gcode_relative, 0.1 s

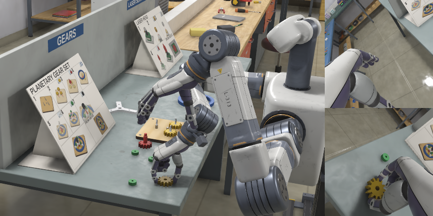R 395 164 15, 0 0 -100, 93 37 0, 25, tips 15 19 124, 15 74 125, 6 43 74, -10 40 66, -21 39 59. L 322 457 339, 0 0 -100, -100 0 0, 96, tips 15 12 123, 21 -106 124, 4 -106 125, -13 -107 122, -28 -104 102. Camera 42 1581 828, 24 -90 -37, -96 -27 5

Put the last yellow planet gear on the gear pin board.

T1 G91 G1 X-0.5 Y-0.7 Z2.1 A0.0 B0.0 C0.0 S8.4
T1 M100 (thumb) 1.0 8.9 -1.9
T1 M100 (index) 1.0 -8.5 -1.9
T1 M100 (middle) 0.0 -0.3 -1.8
T1 M100 (ring) 0.0 0.0 -1.9
T1 M100 (little) -0.2 0.0 -1.7
